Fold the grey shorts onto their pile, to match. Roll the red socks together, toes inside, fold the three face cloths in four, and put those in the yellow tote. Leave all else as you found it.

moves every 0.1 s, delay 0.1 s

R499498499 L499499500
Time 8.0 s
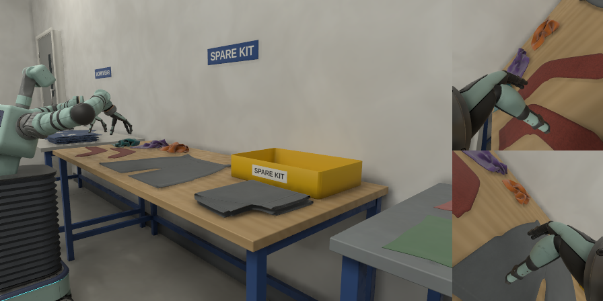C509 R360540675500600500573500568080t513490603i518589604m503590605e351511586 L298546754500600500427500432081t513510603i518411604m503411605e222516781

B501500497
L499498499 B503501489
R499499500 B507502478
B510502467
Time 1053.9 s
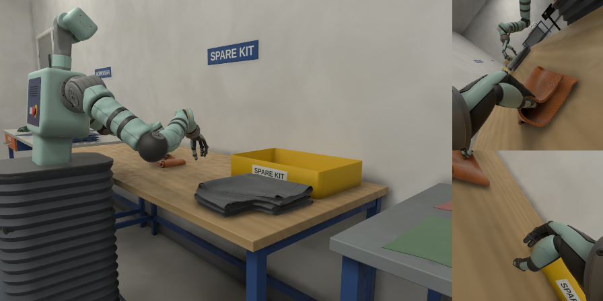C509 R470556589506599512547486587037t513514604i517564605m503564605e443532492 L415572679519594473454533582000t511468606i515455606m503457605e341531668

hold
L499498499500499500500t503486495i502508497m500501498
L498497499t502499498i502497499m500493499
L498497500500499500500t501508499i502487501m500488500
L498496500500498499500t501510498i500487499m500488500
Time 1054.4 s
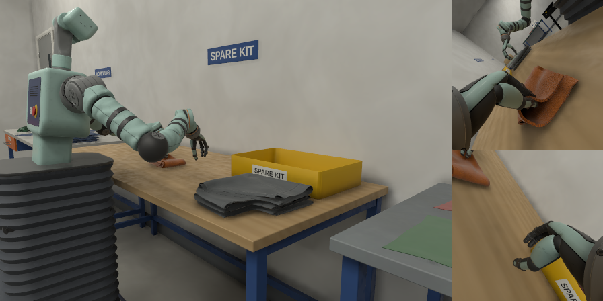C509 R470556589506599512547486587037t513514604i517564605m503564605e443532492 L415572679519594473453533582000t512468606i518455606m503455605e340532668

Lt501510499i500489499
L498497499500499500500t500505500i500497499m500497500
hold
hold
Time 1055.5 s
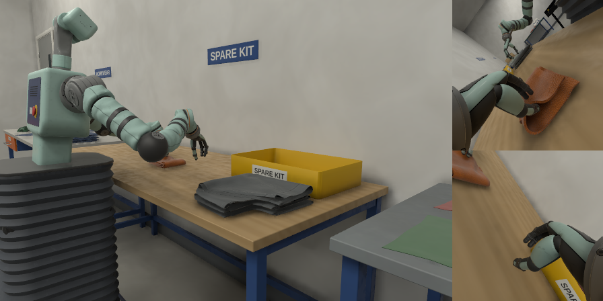C509 R470556589506599512547486587037t513514604i517564605m503564605e443532492 L415571679520594473452533581022t513478605i518444605m503443605e339532669

hold
L496496502500499501500
L494494504501498502500
L492492506503497502500
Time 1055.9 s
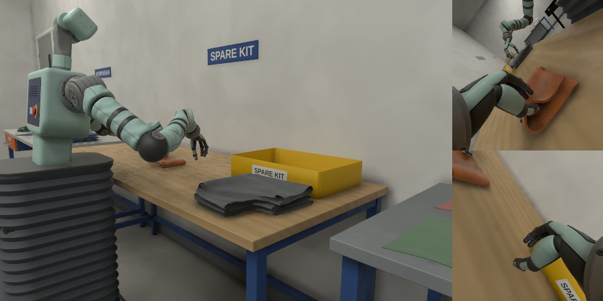C509 R470556589506599512547486587037t513514604i517564605m503564605e443532492 L414571679520594473451533581022t513478605i518444605m503443605e338532669

L492490506504496503500
L495487503504496504500
L497484500505497505500
L498483497505497505500e494492508
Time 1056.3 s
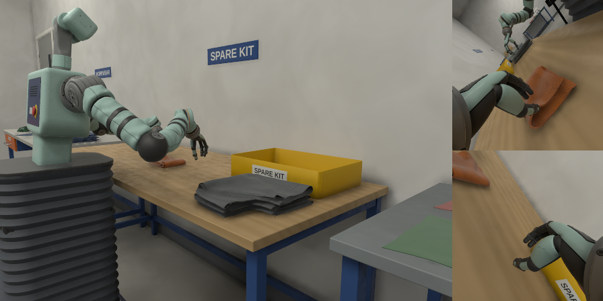C509 R470556589506599512547486587037t513514604i517564605m503564605e443532492 L412566682515597480444525579022t513478605i518444605m503443605e334532671

L498482497505497505500
L498484497505498504500
L499486496504498504500
L501488495504498504500
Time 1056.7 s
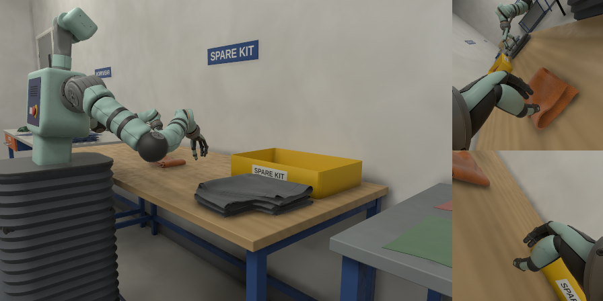C509 R470556589506599512547486587037t513514604i517564605m503564605e443532492 L411560681509599489440514579022t513478605i518444605m503443605e331529674

L503490492504499503500
L505491489503499503500
L507492487503499503500
L509493485503499502500
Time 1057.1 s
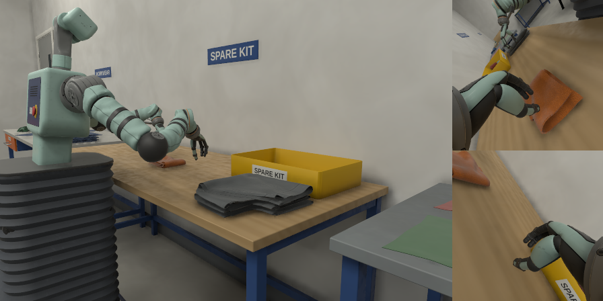C509 R470556589506599512547486587037t513514604i517564605m503564605e443532492 L413556678504600495437506578022t513478605i518444605m503443605e331527675

L510494484503499502500
L509496486503499502500
L506497490
L502498494501500501500
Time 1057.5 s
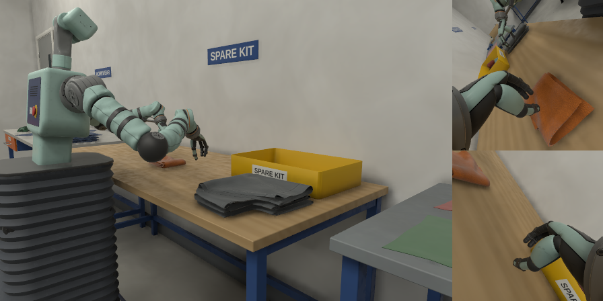C509 R470556589506599512547486587037t513514604i517564605m503564605e443532492 L417554672500600499436501577022t513478605i518444605m503443605e335525675

L500498498
hold
hold
L502502496t500502500i500498500m500498500
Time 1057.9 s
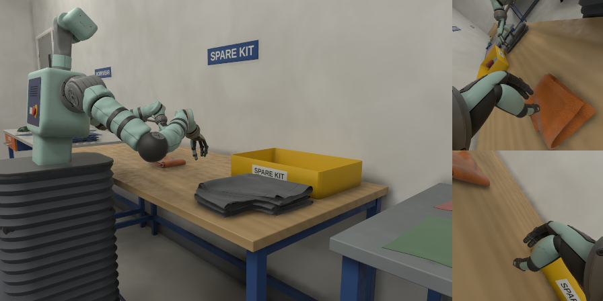C509 R470556589506599512547486587037t513514604i517564605m503564605e443532492 L418554671500600500436500577022t513478605i518444605m503443605e336525675

L506505492501500501500t500508500i500492500m500492500
L510508489502500501500t500513500i500487500m500487500
L512510486503500501500t500512500i500488500m500488500
L512510485503500502500i500493500m500493500
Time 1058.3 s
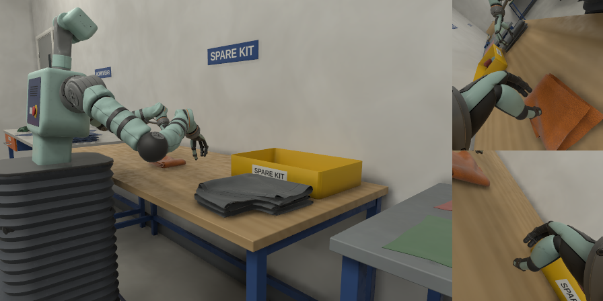C509 R470556589506599512547486587037t513514604i517564605m503564605e443532492 L421558667498600502436498577040t512487605i518434605m503434605e339526673

L512510486502500502500
L511510487502500501500
L510510488503500501500
L509509489503500502500
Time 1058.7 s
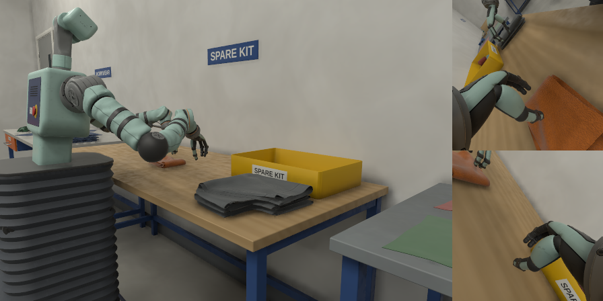C509 R470556589506599512547486587037t513514604i517564605m503564605e443532492 L427563662495600505436493577049t512492605i518430605m503430605e344527669

L508509488503500502500
L507509490503500502500
L505508493503500501500
L502508495502500501500
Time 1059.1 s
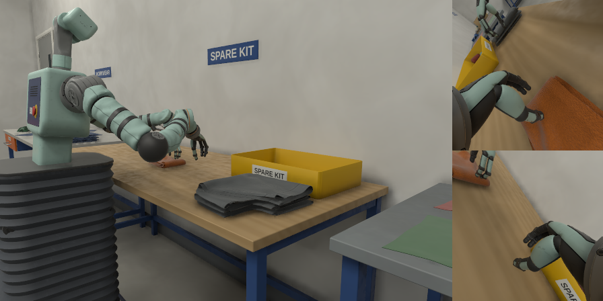C509 R470556589506599512547486587037t513514604i517564605m503564605e443532492 L431568657492599510437487576049t512492605i518430605m503430605e349528666

L499507498
L499507500
L499507500
L499506500
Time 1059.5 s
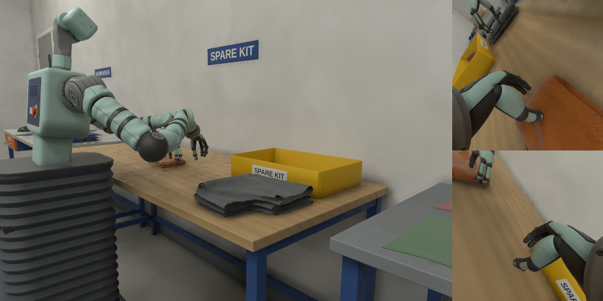C509 R470556589506599512547486587037t513514604i517564605m503564605e443532492 L431572657491599511437486576049t512492605i518430605m503430605e351529664

L498505500
L498504500
L499503500
hold
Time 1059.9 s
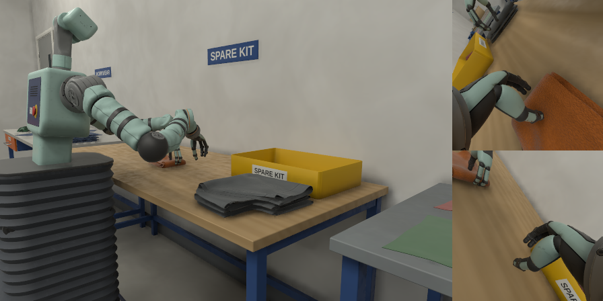C509 R470556589506599512547486587037t513514604i517564605m503564605e443532492 L431574657491599511437486576049t512492605i518430605m503430605e350530663

hold
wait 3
L498498501
hold
hold
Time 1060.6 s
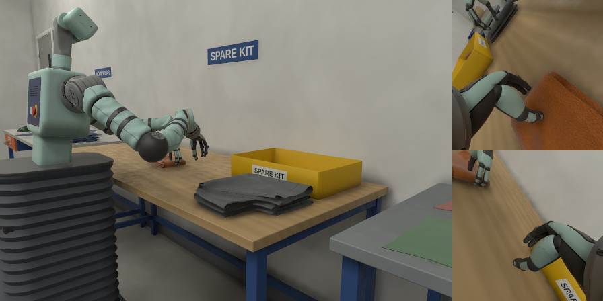C509 R470556589506599512547486587037t513514604i517564605m503564605e443532492 L431575657491599511437486576049t512492605i518430605m503430605e351530663

hold
L498499500t500495500i500506500m500505500
L498500501t500489500i500511500m500511500
L498500501t500489500i500512500m500512500
Lt500497500i500502500m500501500
L498499500501500501500t501487497i500508498m500504499
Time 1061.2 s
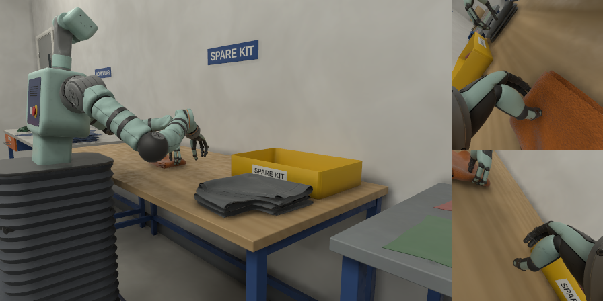C509 R470556589506599512547486587037t513514604i517564605m503564605e443532492 L431575657491599511437486576032t512484605i518439606m503439605e350530663

Lt502477493i499515496m500508498
L499499499502500501500t503473491i499518495m501511497
L499499499502500501500i499514496m501509498
L499499500502500501500t501490497i500509498m500505499
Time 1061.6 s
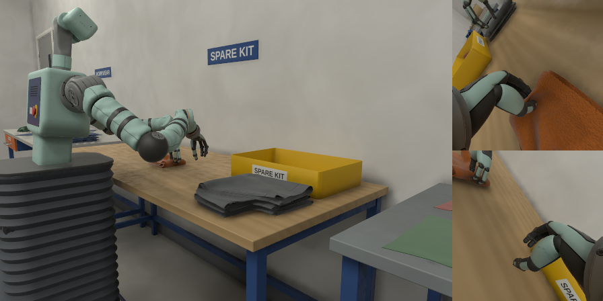C509 R470556589506599512547486587037t513514604i517564605m503564605e443532492 L431575657490599512437484576011t514470602i517448603m503444604e351530663

L499499500501500501500t500495499i500506499m500503500
Lt500497500i500504499
Lt499499500i500503499m500502500
Lt499500501i500502500
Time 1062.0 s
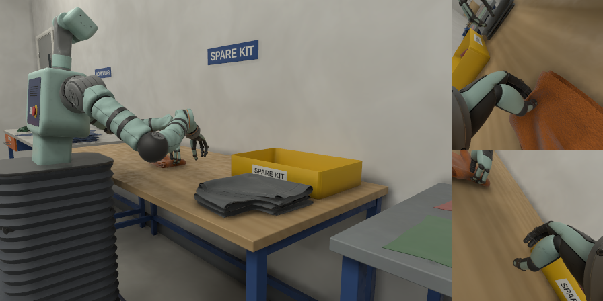C509 R470556589506599512547486587037t513514604i517564605m503564605e443532492 L431575657488598514437481576009t514469603i517449604m504447604e351529663

Lt499501501i500501500m500501500
Lt499502501
hold
Lt499498500i500502500m500502500
L498499500501500500500t501488496i500509498m500505499
Lt502477490i500516494m500509497
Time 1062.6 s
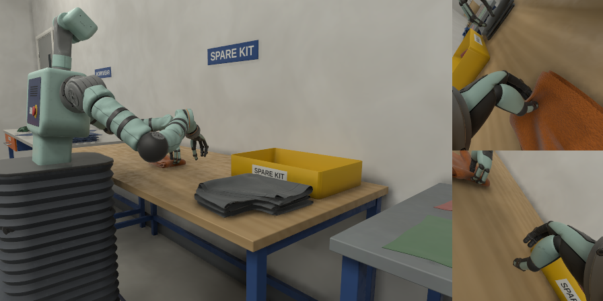C509 R470556589506599512547486587037t513514604i517564605m503564605e443532492 L431575657488598514437481576011t513472604i517449605m504447605e351529663

L499499500t503471485i499520491m500511495
L499500500500500501500m500510496
Lm501510496
L499499499t503472485i498518491
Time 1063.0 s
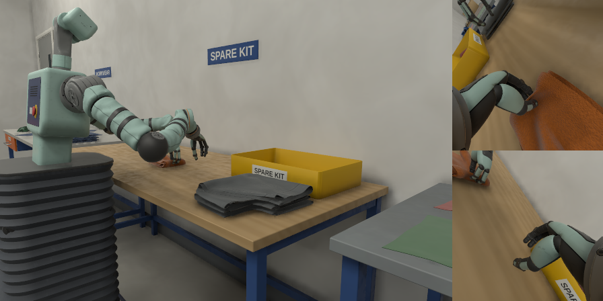C509 R470556589506599512547486587037t513514604i517564605m503564605e443532492 L431576657487598515437480575005t514469603i519453604m503450604e352529663

L499500499501500500500i498519491m501510496
Lt503471485m500511495
hold
Lt503471485i499520490
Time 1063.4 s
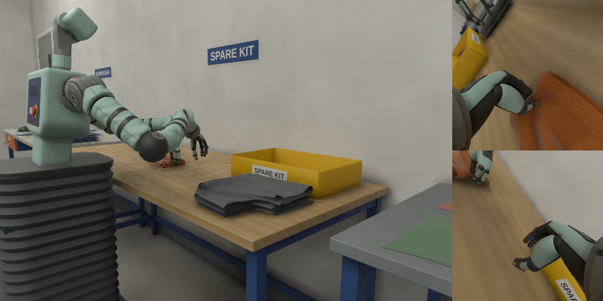C509 R470556589506599512547486587037t513514604i517564605m503564605e443532492 L431576657487598516438479575004t514469603i518453605m504451605e352529662

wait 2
L499498500
L499495501
L498492501499500499500
L497490501
L497488502498500499500
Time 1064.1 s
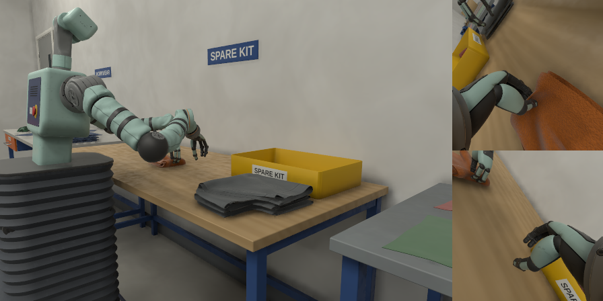C509 R470556589506599512547486587037t513514604i517564605m503564605e443532492 L431574657487598515438480576004t514469603i517453605m503451605e352529663

L497487503
L496487502498500498500
L495486503498500498500
L494485506498499498500
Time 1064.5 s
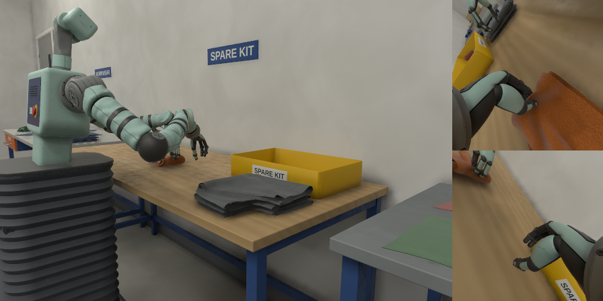C509 R470556589506599512547486587037t513514604i517564605m503564605e443532492 L430569658489599513437483576004t514469603i517453605m503451604e350528665

L494484507497500498500
L493484507497500498500
L493483507497500498500
L493483507497500498500
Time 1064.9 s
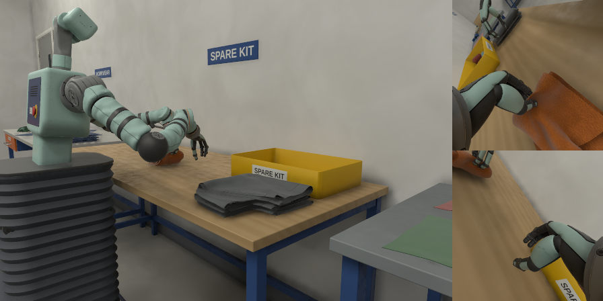C509 R470556589506599512547486587037t513514604i517564605m503564605e443532492 L428563661492599509437488576004t514469603i517452605m503451605e347526668

L494482506498500498500
L495483504498500498500
L496483502498500498500
L497482502498500499500
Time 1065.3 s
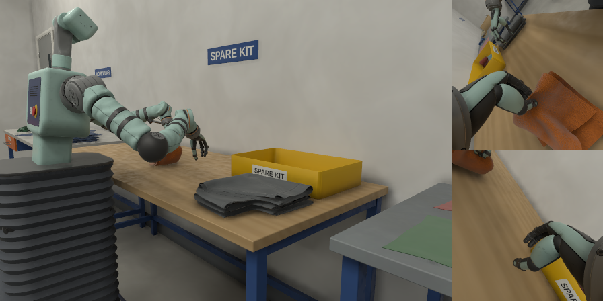C509 R470556589506599512547486587037t513514604i517564605m503564605e443532492 L426556663495600506436492577004t514469603i517452605m503451605e344524671

L497482502498500499500
L498482501498500499500
L498482501498500499500t503471485e502496501
L498482501498500498500m501511495
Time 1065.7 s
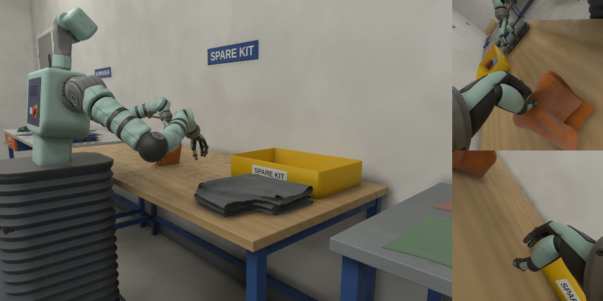C509 R470556589506599512547486587037t513514604i517564605m503564605e443532492 L425550664497600504436495577004t514469603i517452605m503451605e344521673

L498482501498500498500
L498485501498500499500
L498489500i499521490
L499493500
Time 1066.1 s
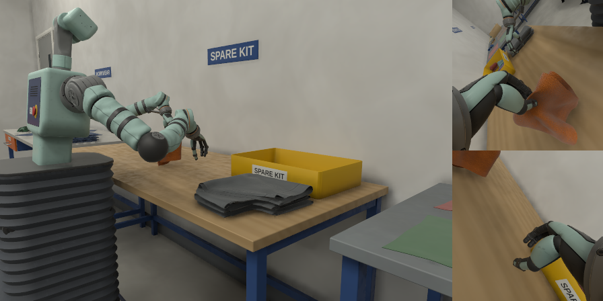C509 R470556589506599512547486587037t513514604i517564605m503564605e443532492 L425542664499600500436499577004t514468603i517452605m504451605e344519674

hold
Lt503470484
hold
hold
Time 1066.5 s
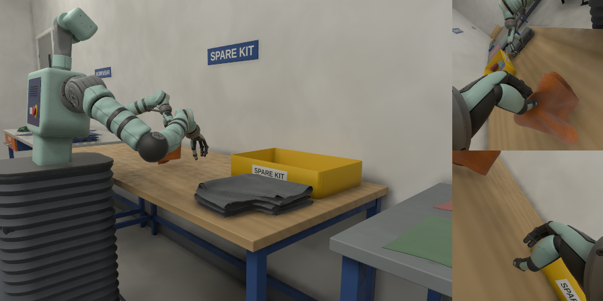C509 R470556589506599512547486587037t513514604i517564605m503564605e443532492 L425541664499600500436500577004t515469604i518453605m505451605e344518675

Lm499512494
hold
Li498521489
hold
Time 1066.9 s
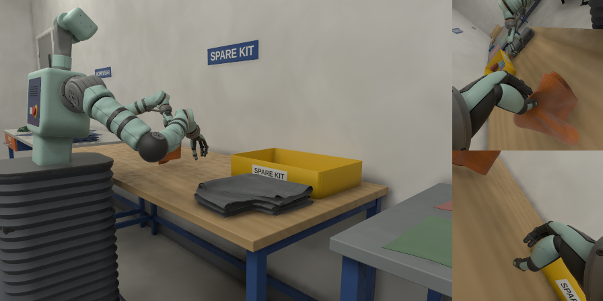C509 R470556589506599512547486587037t513514604i517564605m503564605e443532492 L425541664499600500436500577004t514469604i518452605m503451605e344518675

hold
hold
hold
hold
